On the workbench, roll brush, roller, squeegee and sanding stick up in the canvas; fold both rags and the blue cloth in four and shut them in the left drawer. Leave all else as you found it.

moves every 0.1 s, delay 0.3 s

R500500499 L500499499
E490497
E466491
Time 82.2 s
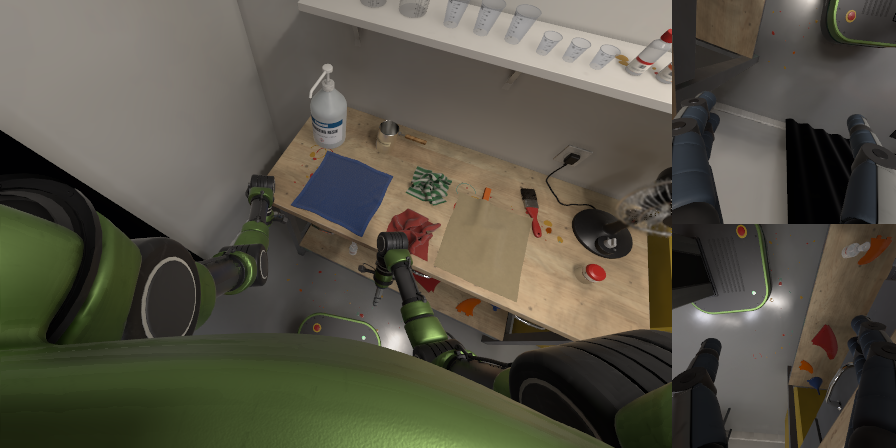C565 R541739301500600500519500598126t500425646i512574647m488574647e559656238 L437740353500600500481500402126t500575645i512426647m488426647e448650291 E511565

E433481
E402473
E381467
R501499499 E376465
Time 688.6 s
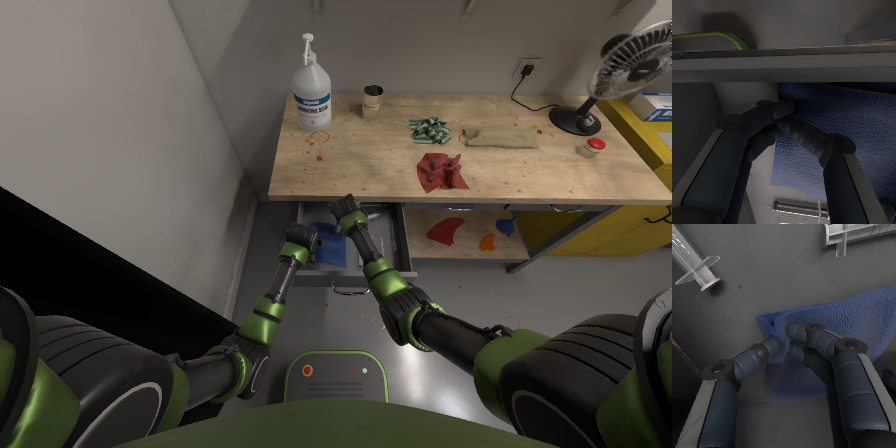C558 R507715378491600497489496401001t500491644i512510645m488508646e542649282 L479721349498599486515514598000t500499641i512501644m488504644e451657258 E500558

hold
hold
R500499499 L500501499500500500500
hold
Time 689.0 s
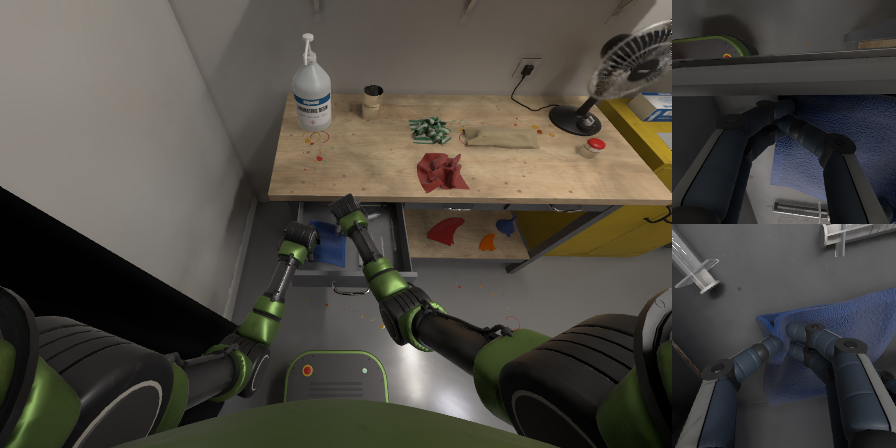C558 R507715378491600497487496401001t500491644i512510645m488508646e542649282 L478721350498599486517514598000t500499641i512501644m488504644e451657258 E500558

Ri500481490m500475486 L500500499
Rt500518489i500488494m500484491 L500499499
R500500500t500499498i500503500m500502498 L500497499
Rt500485502i500514502m500515500 L500495499
R500499501t500483502i500516502m500517501 L500493499
Rt500483502i500513501m500516501 L500491499
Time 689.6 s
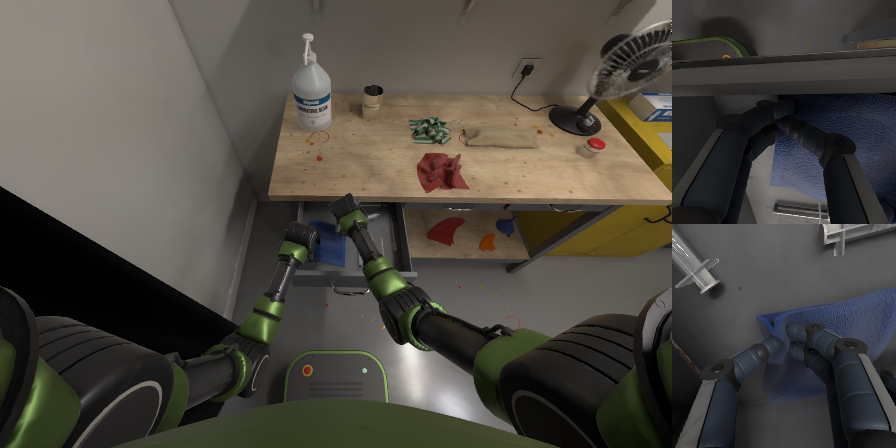C558 R507715378491600497487496401001t500491644i512510645m488509646e542649282 L478721350497599487517514598000t500499641i512501644m488504644e451657258 E500558

R500498501t500493501i500506501m500507501 L500489500
R501497500t500499500i500501500m500501500 L500487499
L500486499
R500496499 L500485499
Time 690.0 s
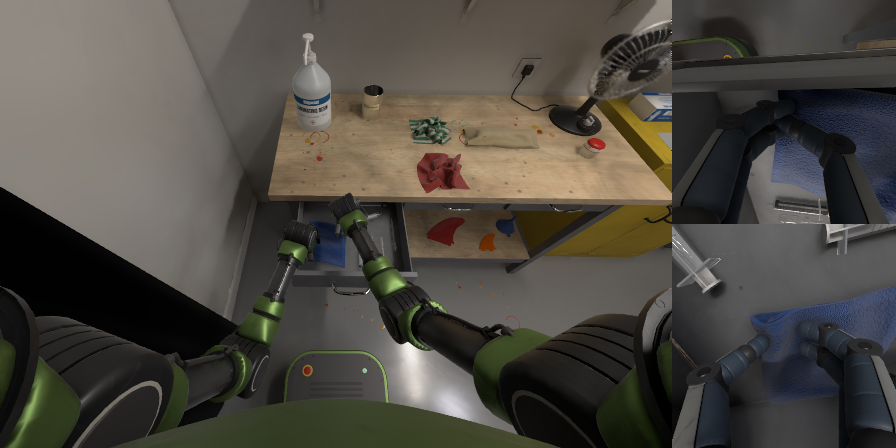C558 R507715378491600497487496401032t500474645i512524646m488524647e542649282 L478719350497599486517514598000t500499641i512501644m488504644e451657258 E500558

R500495499t500501500 L500486499
R500493499 L500485499t500486492i500511494m500509494
R500493498 L500486499t500490495i500508496m500507496
R500494498 L501490500t500494496i500505497m500503497
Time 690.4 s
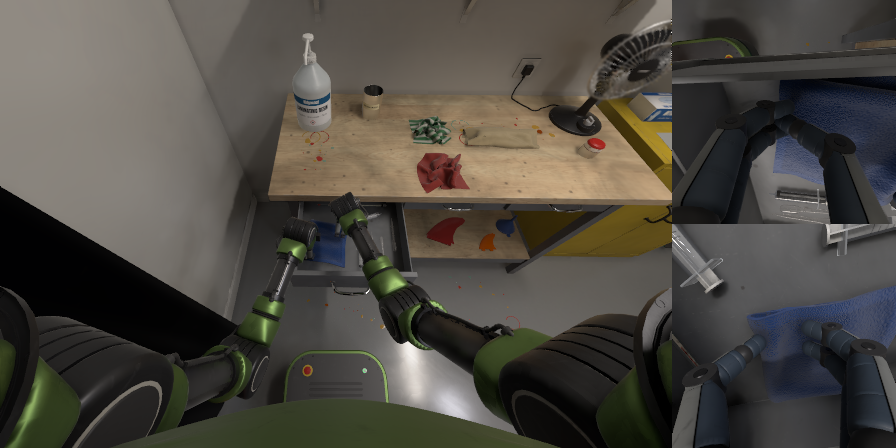C558 R507715378492600497487496401035t500473645i512526647m488526647e542649283 L478715350497599487517514598000t500499641i512501644m488504644e451657257 E500558

Lt500498498i500501499m500500499
Lt500501500i500499500m500498500
L500499499t500505502i500496501m500496502
Lt500505502i500497501m500496502
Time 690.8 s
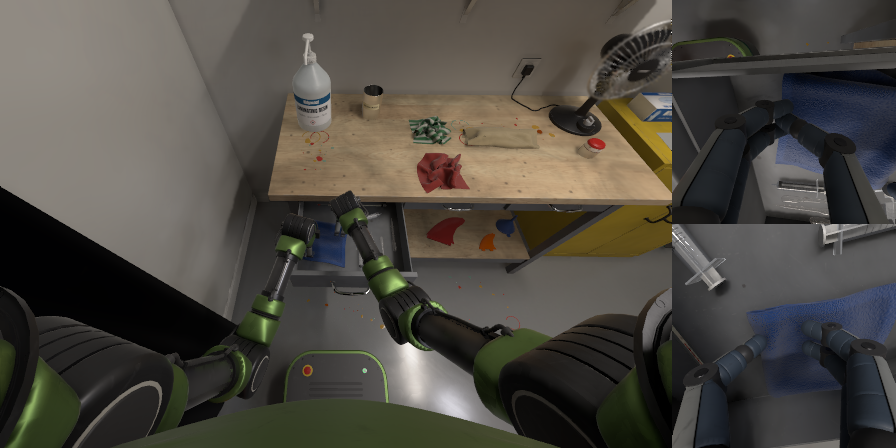C558 R507712378491600497487496401034t500474645i512526646m488526647e542649282 L478710350497599487517514598000t500500642i512500645m488502644e451657258 E500558

Rt500503500i500496500m500496500 Lt500505502m500496502
R500494498t500507498i500494499m500494499 L500496499501499500500t500510502i500492502m500491502
R500488496t500503500i500497500m500497500 L500492499501497500500t500519503i500484503m500482503
R500481494t500509497i500493498m500492498 L500487499502496499500t500525503i500478503m500477503
R501477493t500498501i500501500m500501500 L500483499503494499500i500484501m500481502
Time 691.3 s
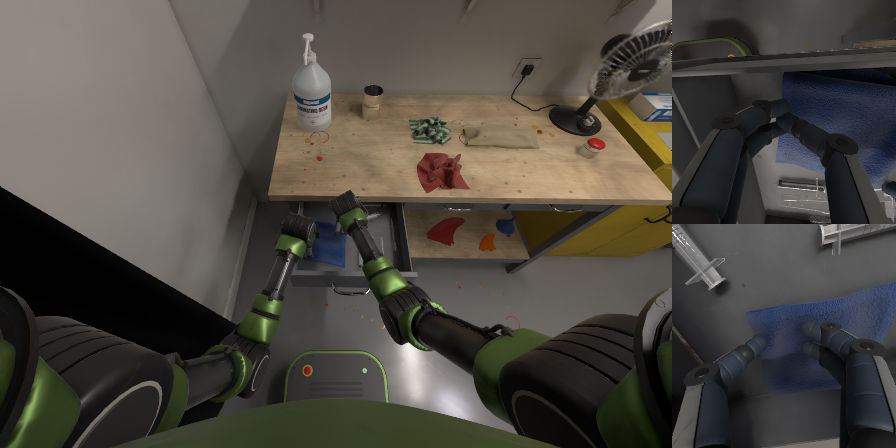C558 R507712378492600497487496401031t500475645i512524646m488524647e542649282 L478710350497599487517514598000t500501642i512497645m488500645e451657258 E500558

R502473493500500499500t500497501 L500480498503493500500t500508501m500490500
R504472493501500498500i500503501 L500478498504493500500i500497499m500496499
R506473493 L500478499503493500500i500500499m500499499
R509474493501500498500 L499479499503493500500t500499500m500500499
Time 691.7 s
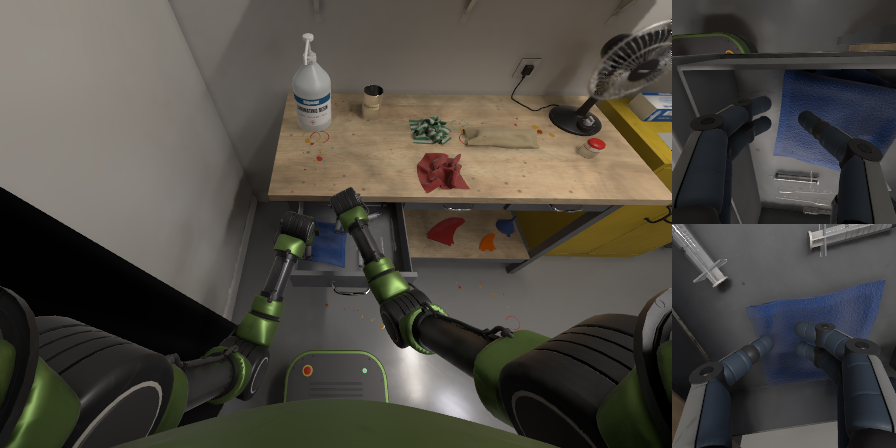C558 R507707377491600497487496401020t500481644i512519645m488518646e543650281 L478706350499599489513511599027t500523645i512479648m488480648e451657257 E500558

R512475493500500498500 L497480499503493500500m500501500
R515476493500500497500 L496480499503493500500t500499500
R517478494 L495480499502493500500i500501500
R519479494501500498500 L494481500502493500500t500499500m500501500
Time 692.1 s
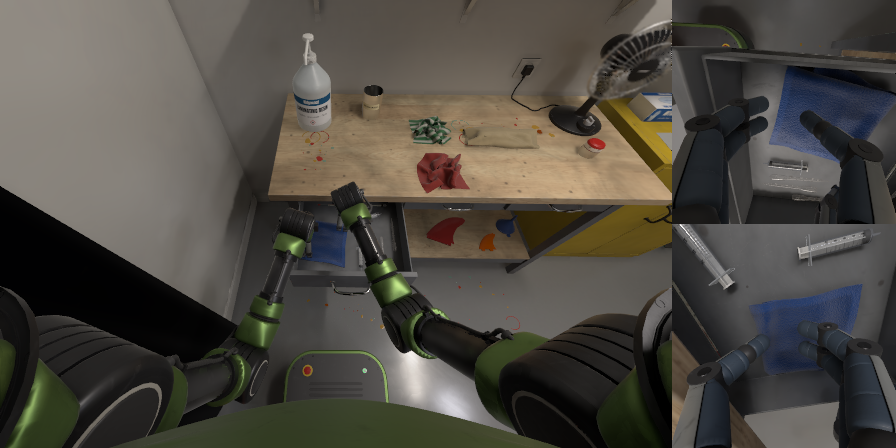C558 R509696374494600499486498401027t500477645i512522646m488522646e543651278 L478698350500600493503507600031t500525645i512477647m488477647e451657256 E500558

R520480495501500498500 L493482500502493500500
R521481495 L493483500502494501500
R522482496500500498500 L492483499502494501500
R523484495500501498500 L492483499502494500500
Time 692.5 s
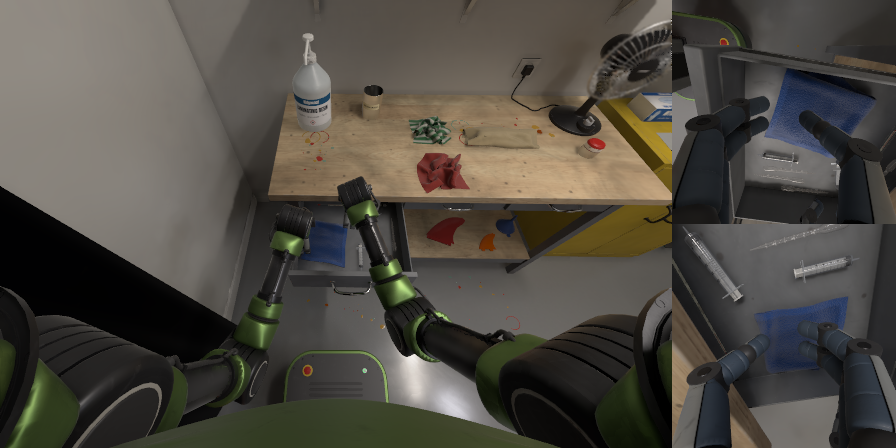C558 R514690373496600499486499401028t500477645i512522646m488522646e545652277 L476692350500600496496504600030t500524645i512477647m488477647e451657255 E500558

R521486496 L492485499502495500500
R519489496500500498500 L493488499502496500500
R515491497 L495491499501497500500
R511494498 L496493499501497500500
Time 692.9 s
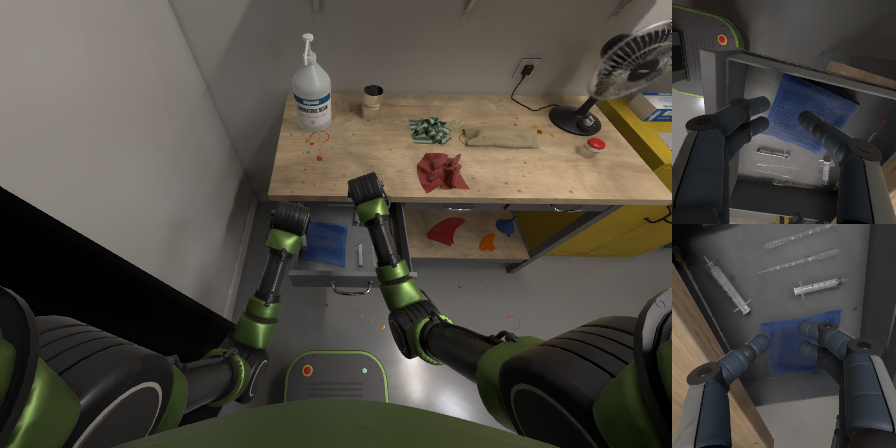C558 R523683371498600500486500401028t500477645i512522646m488522646e547652275 L473686350500600498487502599029t500524645i512478647m488478647e451657256 E500558

R507496499
hold
hold
R500499499
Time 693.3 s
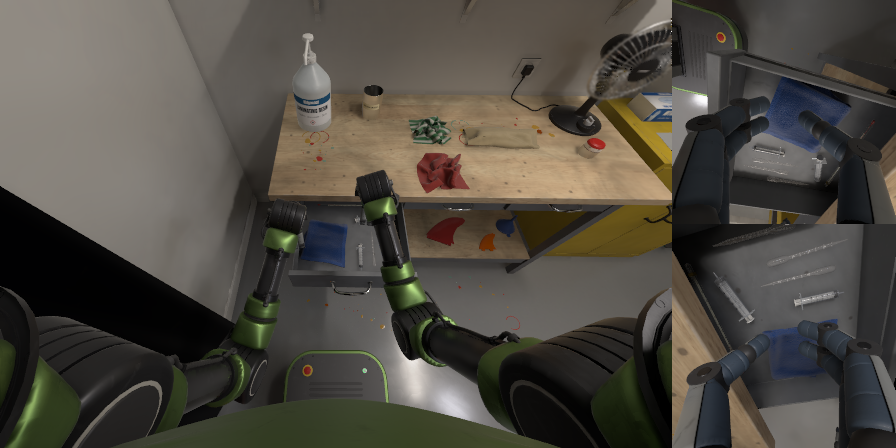C558 R528680371500600500486500401028t500477645i512522646m488522646e549653275 L471682350501600500483500599029t500524645i512478647m488478647e450657256 E500558

hold
R499499498t500498500i500502500m500502500 Lt500502500i500498500m500498500
R496501495 L502502500500501500500
R493503492501501500500 L503505501500502500500
R489506488501501501500 L505510502501503499500
R485508484 L506513503501504499500
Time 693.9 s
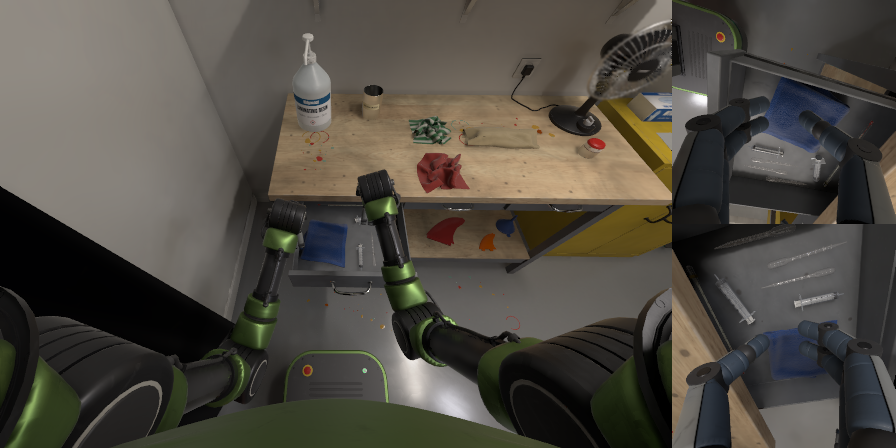C558 R528680370500600500486500401029t500476645i512523646m488523646e549653275 L471682350500600500483500598030t500524645i512477647m488477647e450657256 E500558

R483510482500501502500 L507515503501504498500
R483512482 L507515503501504498500
R484513482500501502500 L507516503501504498500
R484514482500501502500 L506517502501505498500
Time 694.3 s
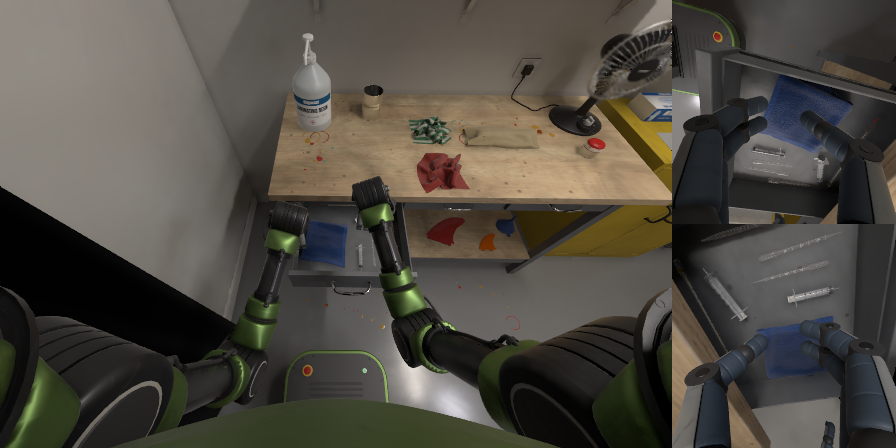C558 R524682366499600501485500401031t500475645i512524646m488524646e549654272 L473686352501600501486499599033t500525645i512476647m488476647e450658255 E500558

R484515483 L506517501501505498500
R484516484500501502500 L505517501501505498500
R485517485500501502500 L505518500501505499500
R486518485500501502500 L504518500501504499500
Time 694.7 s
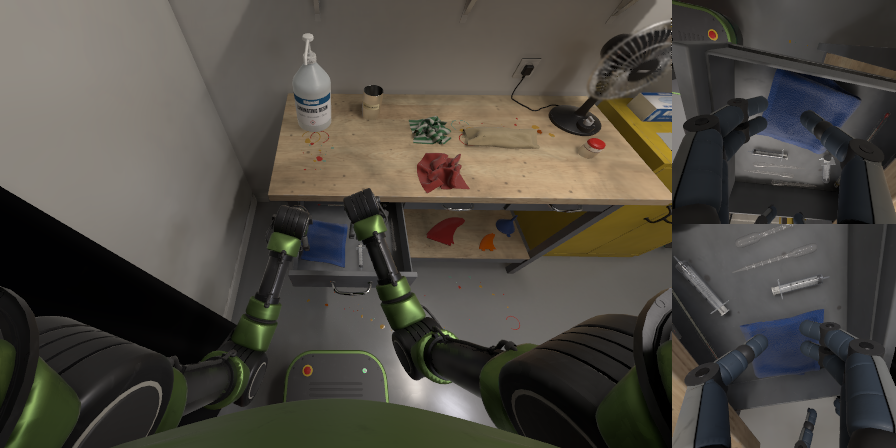C558 R518687360497600501484500401031t500475645i512524646m488524646e549655266 L475692353504600501492499600033t500525645i512476647m488476647e450658255 E500558

R487519486 L504518499502504499500
R487519486500501501500 L504517499502504498500
R488520487500501501500 L504517499502504498500
R488521488500501502500 L503517499501503499500
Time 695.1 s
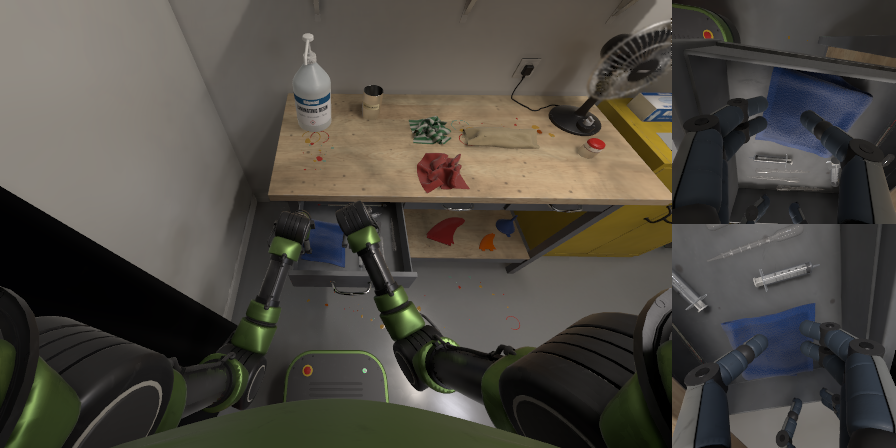C558 R513693355495600501483500401031t500475645i512524646m488524646e549656262 L477699353505600502497498600033t500525645i512476647m488476647e450658253 E500558

R490523490 L502517499501503499500
R492524491499501502500 L502518499502504499500
R494525492 L501518499
R496525494 L501518499
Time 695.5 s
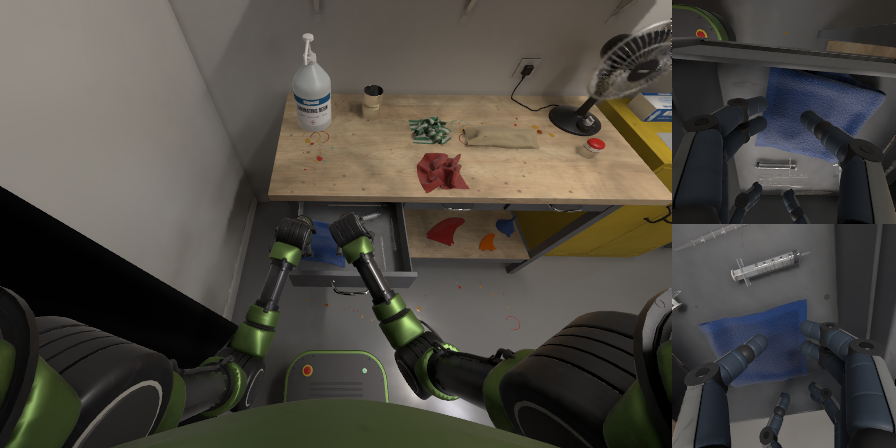C558 R509701351493600501482499402031t500475645i512524646m488524646e550657259 L478705354507600504502496600033t500525645i512476647m488476647e449658252 E500558

R497523495 L500516499
R498520497 L500514499
R499515498 L500511499
R500511498 L500508499
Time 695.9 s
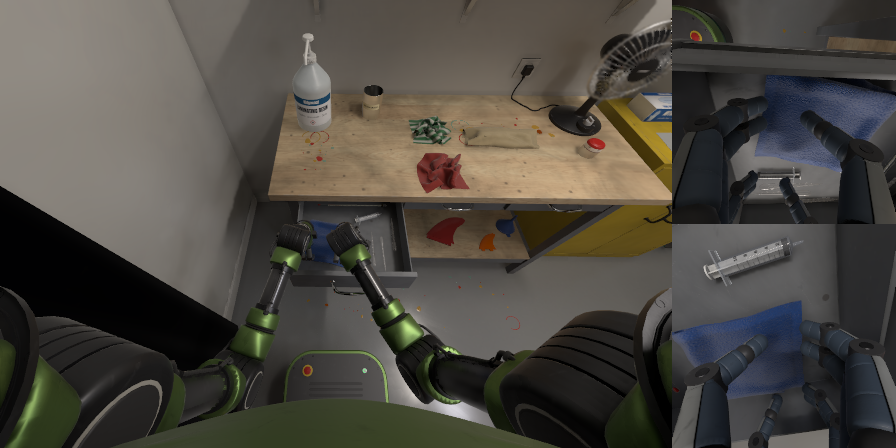C558 R507710349492600500481498402031t500475645i512524646m488524646e551657257 L479711354508600505505495600033t500525645i512476647m488476647e449658250 E500558

R500506499
hold
hold
hold
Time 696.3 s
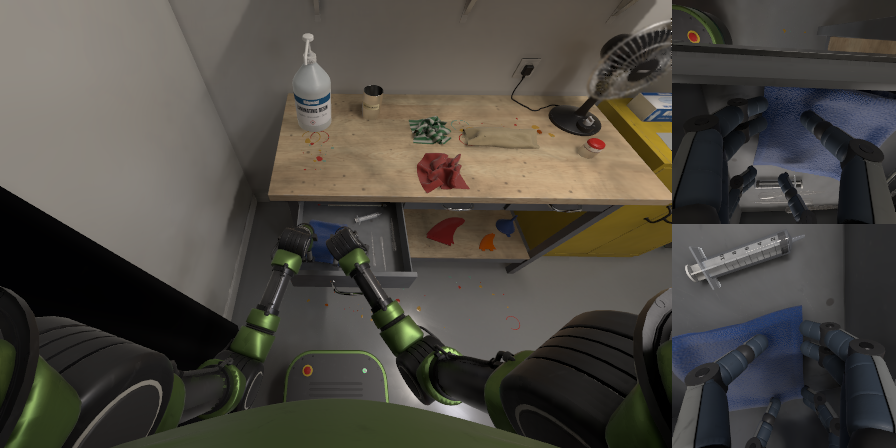C558 R506715348492600500481498402031t500475645i512524646m488524646e551657257 L478715353508600505505495600033t500525645i512476647m488476647e449658250 E500558

hold
hold
hold
R500499500
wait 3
R501503500 L501503500
R501506500 L501506501
L500505501500501500500
R500503500
